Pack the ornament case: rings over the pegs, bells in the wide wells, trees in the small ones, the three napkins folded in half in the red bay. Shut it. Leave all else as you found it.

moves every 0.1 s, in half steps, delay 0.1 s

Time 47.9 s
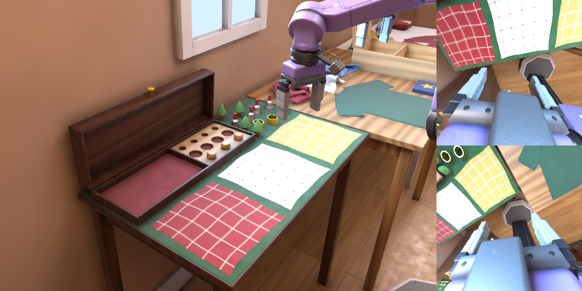C530 R621586558500600500586500551094e701542535 L551604472500600500586500551094e632527464

hold
B500500502
B500500508
B501500516
B501500525
R498500498 L498500498 B501500533
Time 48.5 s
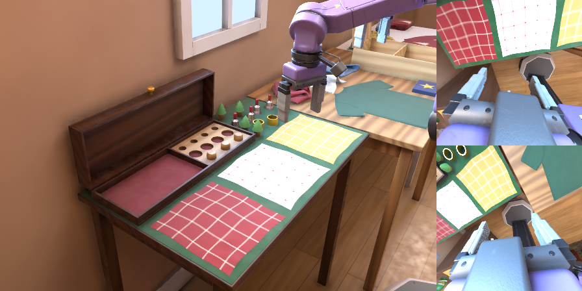C530 R618585556500600500585500553094e699542536 L551604467500600500585500553094e632527463

R498500498 B501500541
L500500496 B502500547
B502500554
B502500560
R498500498 B502500566
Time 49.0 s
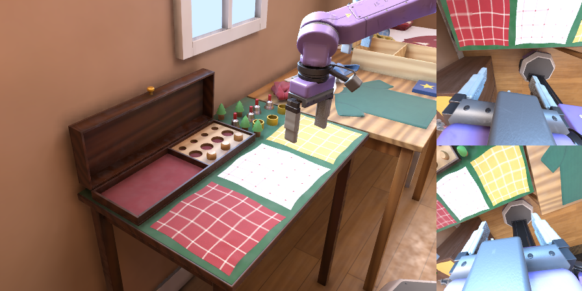C530 R600586540500600500573500569094e683543535 L552604440500600500573500569094e632527451

B502500570
L500500498 B502500574
B503500578
B503500581
B503500583
